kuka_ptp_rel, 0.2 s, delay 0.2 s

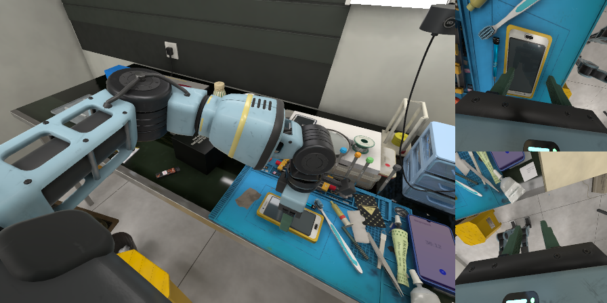R joints 116 59 -70 123 97 -104 65, 421 -267 193, 0 0 -100, -1 -100 0, 38. L joints 121 21 -104 90 91 -76 -19, 531 80 43, -1 0 -100, -100 -5 1, 67. Torso joints 356. Base. Camera 202 46 504, 63 41 -66, 55 -84 0

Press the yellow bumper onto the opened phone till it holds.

L: PTP_REL {A1 -0.24, A2 -0.21, A3 0.04, A4 -0.87, A5 -0.02, A6 0.04, A7 -0.63}
L: GRIP(67.7)
